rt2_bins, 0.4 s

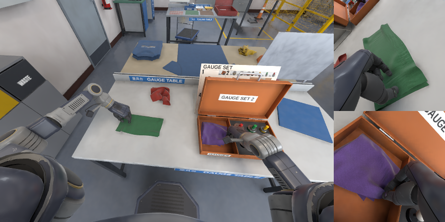R 394 -293 22, 0 -1 -100, 100 -3 0, 0, tips 15 40 126, 16 54 126, 7 44 75, -10 40 66, -22 39 60. L 464 288 16, 0 0 -100, 10 99 0, 14, tips 15 -27 124, 15 -68 126, 7 -43 74, -10 -40 66, -21 -39 59. Base. Head 5 52. Camera 106 6 607, 61 5 -79, 9 -100 0

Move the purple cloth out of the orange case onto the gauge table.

0 128 128 129 128 128 128 254 131 148 117 132 108 117 128 128 124 128 127 125 129 128 124 131 162 128 128 128 128 212 128 128 128 129 129 128 128 128 128 128 128 128 128 128 128 128 128 128 128 128
